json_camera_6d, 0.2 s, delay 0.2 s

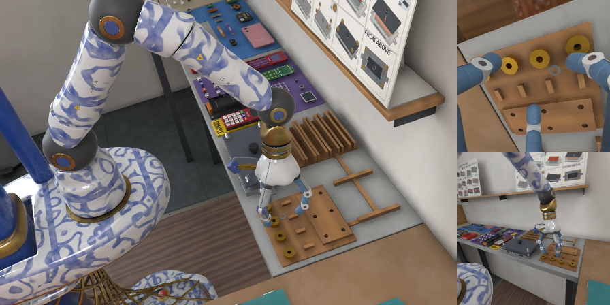R 108 124 1007, 7 84 54, 56 -48 67, 74, tips 0 -45 147, 39 23 146, -39 23 147. Base. Camera 1695, -17 -72 -68
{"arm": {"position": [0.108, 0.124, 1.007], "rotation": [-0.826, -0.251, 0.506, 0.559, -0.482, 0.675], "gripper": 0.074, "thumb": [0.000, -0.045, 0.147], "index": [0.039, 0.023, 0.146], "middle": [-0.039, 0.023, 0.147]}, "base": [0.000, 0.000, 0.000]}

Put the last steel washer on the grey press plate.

{"arm": {"position": [0.123, 0.131, 1.005], "rotation": [-0.669, -0.220, 0.710, 0.712, -0.466, 0.526], "gripper": 0.065, "thumb": [0.000, -0.043, 0.145], "index": [0.037, 0.021, 0.145], "middle": [-0.037, 0.021, 0.145]}, "base": [0.000, 0.000, 0.000]}
